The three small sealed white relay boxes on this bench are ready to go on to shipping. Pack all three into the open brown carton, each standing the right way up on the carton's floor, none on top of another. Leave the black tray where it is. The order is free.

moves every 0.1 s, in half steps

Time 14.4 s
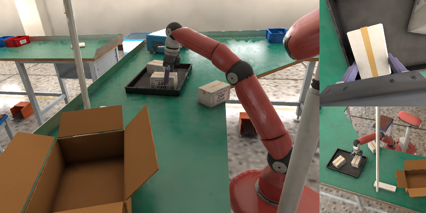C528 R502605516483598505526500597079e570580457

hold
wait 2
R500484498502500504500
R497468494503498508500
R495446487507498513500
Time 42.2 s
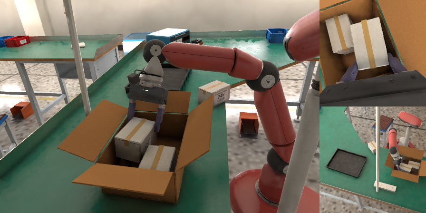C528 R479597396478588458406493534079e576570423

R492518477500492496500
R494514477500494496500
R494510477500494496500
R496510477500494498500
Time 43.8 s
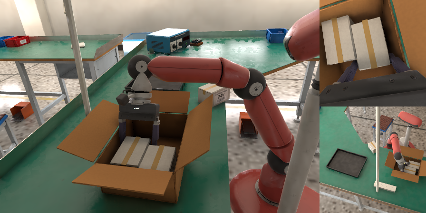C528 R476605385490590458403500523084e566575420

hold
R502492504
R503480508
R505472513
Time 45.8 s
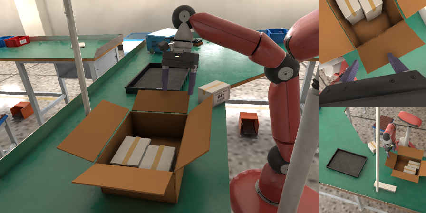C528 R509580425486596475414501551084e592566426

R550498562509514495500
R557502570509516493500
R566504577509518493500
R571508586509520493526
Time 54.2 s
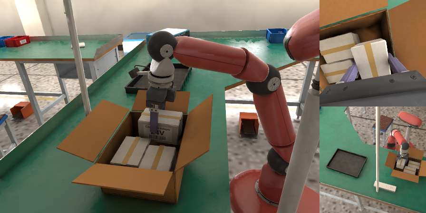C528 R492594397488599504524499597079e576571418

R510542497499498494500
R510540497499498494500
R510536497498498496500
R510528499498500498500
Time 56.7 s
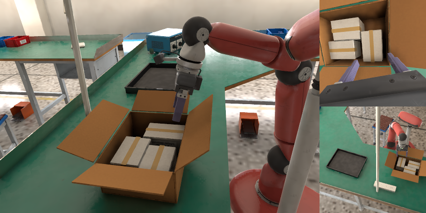C528 R507584398471595491504511599084e601565420

R568450545491478529500e610498510
R570454546491478529500
R566460545491480527500
R558472540493482523500
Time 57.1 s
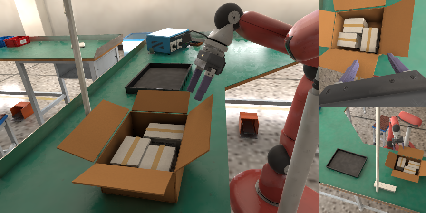C528 R521574407454586479486516598084e624565422

R553484534496484520500
R545498527496486518500
R540508522496488516500
R534520518498488518500
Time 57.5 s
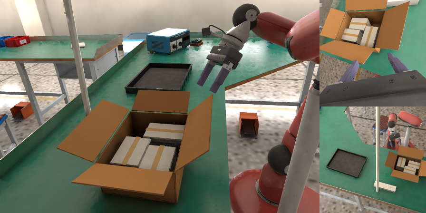C528 R530573412446579471474517595084e638569424

R529530515498488518500
R521536510498488516500
R507540507498490516500
R494548501500490518500
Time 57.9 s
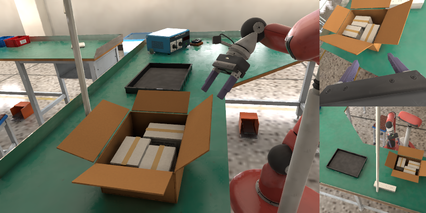C528 R534580414439571465464514592084e649573426

R482556496500490520460
R469564491498490522500
R461568488497488526500
R455566485499488526500
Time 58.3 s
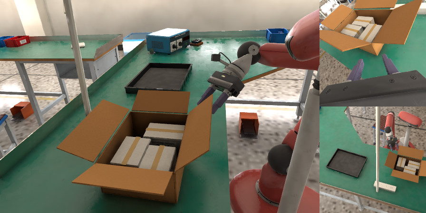C528 R528593412431561459455508589047e653576431

R455560485499490524500
R459552486498492518500e481498546
R467542486498494516500e479498546
R475530489499496512500
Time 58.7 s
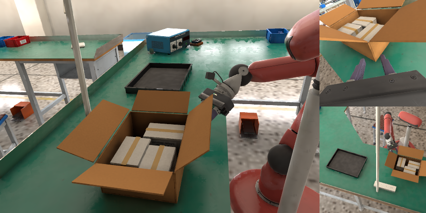C528 R520605409426550454448502586044e650575440

R483520492499496508500
R490510497500498504500
hold
hold
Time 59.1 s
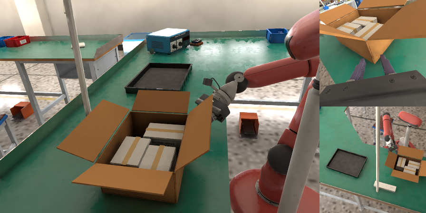C528 R517608408425547453447500585044e648575443

hold
R491500493
R479502486
R468502479
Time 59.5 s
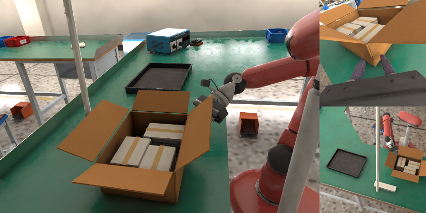C528 R514608406425547453447500585044e645574443

R462502476500498502500
R459500473500496502500
R457500473500496500500
R455500471500496500500
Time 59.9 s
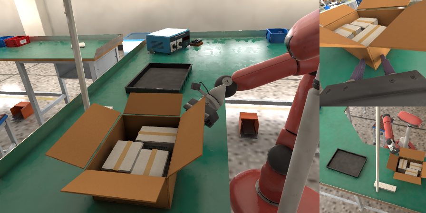C528 R505608401426547452445500584045e636570443

R457500471500496500500
R459498471500496500500
R459498473500496500500
R459498473500496502500
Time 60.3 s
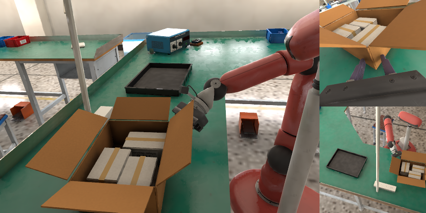C528 R496608395428547449443500582045e625567440

R459498473500494502500
R459498473500494500500
R459498473500494500500
R459498473500496502500
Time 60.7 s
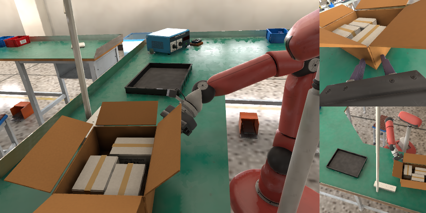C528 R487608390430547446439500579045e615565434

R459498473500496502500
R459498473500494500500
R460498476500494500500
R468500481500496500500
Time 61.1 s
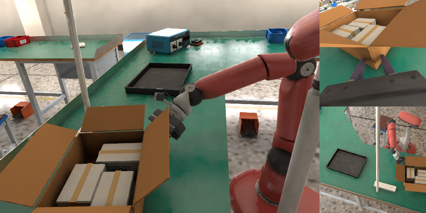C528 R479608385432547444436500577045e605564427

R477500486500496502500
R489498491
hold
hold
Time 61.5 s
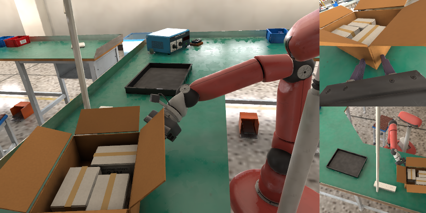C528 R476608383433547443435499576045e602565423

R511498509
R520498516
R528498523
R528498523
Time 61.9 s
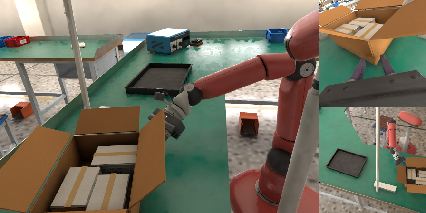C528 R480608387433546443435499576044e605564426

R530496525
R531490525
R539478532e538504538
R544464539
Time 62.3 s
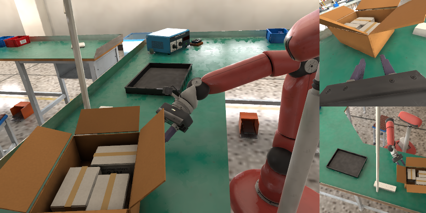C528 R487605393432546443435499576044e612565433

R550456541
R550456541
R544462537500500498500
R535470530
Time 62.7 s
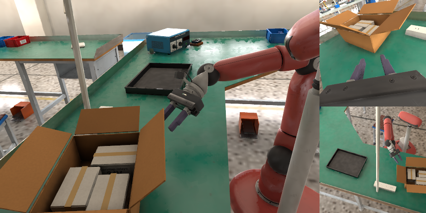C528 R497597401433547443435500576044e623567440

R520482516
hold
hold
hold
R502500500500500500540
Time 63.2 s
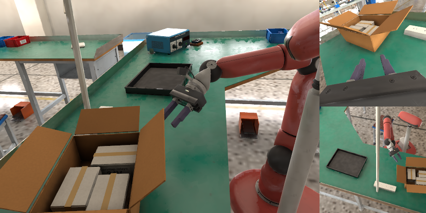C528 R498596402433547443435500576044e625567440

R502500500500500500540
R502498500500500500540
R502498500500500502540
R502498500500500502537
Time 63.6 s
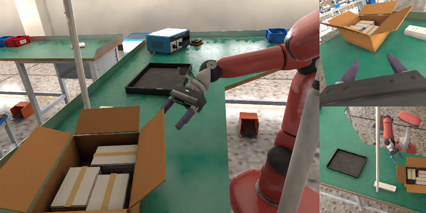C528 R498596402433547443435500576088e625567440

R502498500500500500500
hold
hold
R502500500
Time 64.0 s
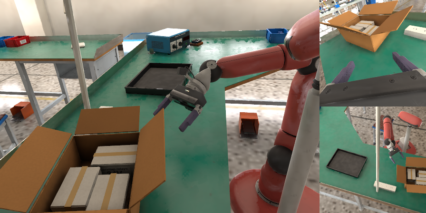C528 R498596402433547443435500576110e625567440

hold
hold
hold
hold
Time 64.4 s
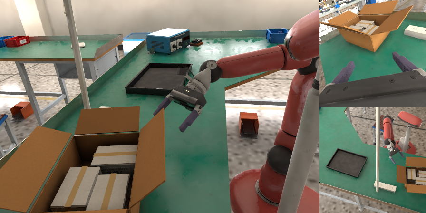C528 R498596402433547443435500576110e625567440

hold
hold
hold
hold
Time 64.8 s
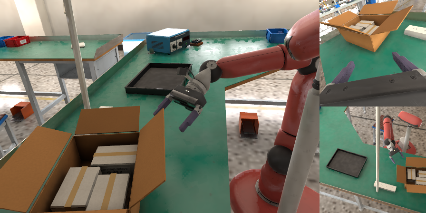C528 R498596402433547443435500576110e625567440

done
